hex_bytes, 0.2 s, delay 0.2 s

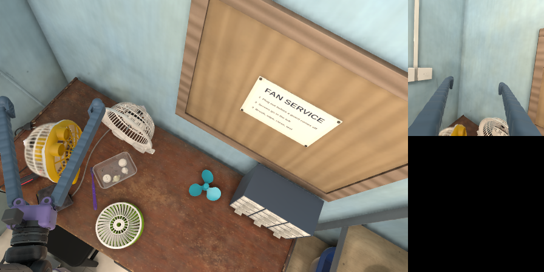R -283 657 354, -10 7 99, 99 4 9, 190. Camera 1886, 15 90 40, 99 -16 0

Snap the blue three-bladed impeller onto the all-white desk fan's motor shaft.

7D087B7E27F77F478E135
